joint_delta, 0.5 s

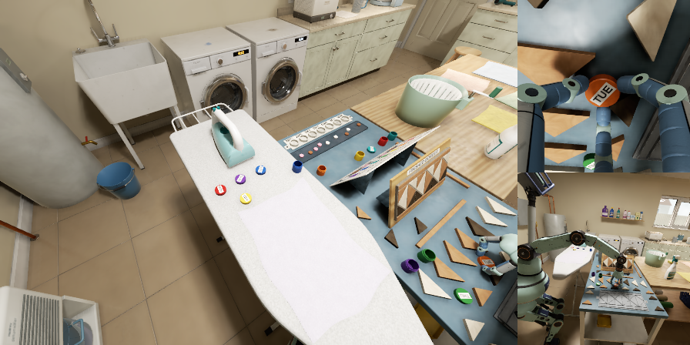R joints 18 54 54 4 62 113, 604 -210 14, 0 0 -100, -68 -74 0, 34, tips 0 -26 146, 21 12 145, -21 12 145. Torso joints 202. Base. Camera 38 256 665, 51 38 -77, 60 -80 0

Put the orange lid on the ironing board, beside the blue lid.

R475409578498515446486t500508497i491495497m509495497
